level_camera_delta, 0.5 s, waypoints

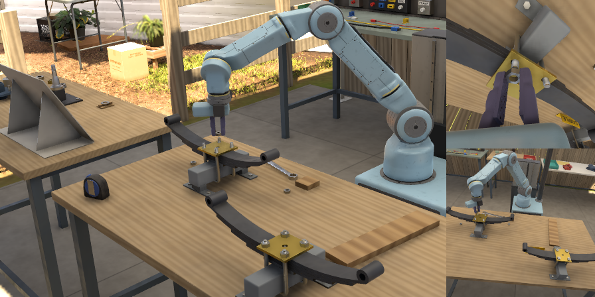R -53 679 1834, -1 100 0, 100 1 -5, 16. Camera 824, -3 37 93, 100 7 0

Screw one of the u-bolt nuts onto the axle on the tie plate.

R500516500500500500484
